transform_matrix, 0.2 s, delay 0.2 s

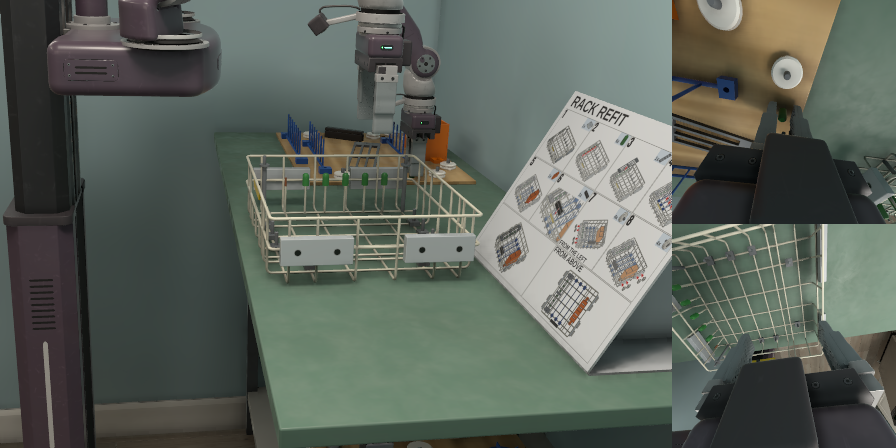R 363 -299 226, 0 0 -100, 0 -100 0, 94. L 570 167 28, 0 0 -100, 0 -100 0, 22. Base. Camera 70 -1498 459, 19 93 -31, 98 -18 4
right matrix: 1.000 0.000 -0.002 0.363 0.000 -1.000 0.000 -0.299 -0.002 0.000 -1.000 0.226; gripper: 0.094
left matrix: 1.000 0.000 0.004 0.570 0.000 -1.000 0.002 0.167 0.004 -0.002 -1.000 0.028; gripper: 0.022
base: 0.000 0.000 0.000

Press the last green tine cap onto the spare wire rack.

right matrix: 1.000 0.000 -0.001 0.363 0.000 -1.000 0.000 -0.299 -0.001 0.000 -1.000 0.226
left matrix: 1.000 0.000 0.005 0.570 0.000 -1.000 0.002 0.168 0.005 -0.002 -1.000 0.028; gripper: 0.000
